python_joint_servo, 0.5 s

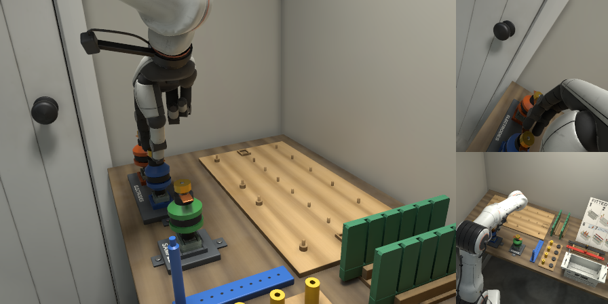R joints 25 7 110 18 84 -128, 516 -56 984, -4 6 -100, 46 89 3, 36, tips 21 38 177, 34 95 178, 9 95 178, -14 57 94, -30 56 84. Torso joints 453. Camera 155 -610 1228, 65 66 -38, 69 -72 -5
arm.servo_j([0.439, 0.127, 1.913, 0.307, 1.465, -2.238])
arm.gripper.move(0.036)
arm.move_thumb(0.021, 0.038, 0.177)
arm.move_index(0.034, 0.095, 0.178)
arm.move_middle(0.009, 0.095, 0.178)
arm.move_ring(-0.014, 0.057, 0.094)
arm.move_little(-0.030, 0.056, 0.084)
torso.move(0.453)

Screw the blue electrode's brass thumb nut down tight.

arm.servo_j([0.437, 0.133, 1.906, 0.301, 1.475, -2.243])
arm.gripper.move(0.023)
arm.move_thumb(0.021, 0.047, 0.177)
arm.move_index(0.034, 0.087, 0.178)
arm.move_middle(0.009, 0.087, 0.178)
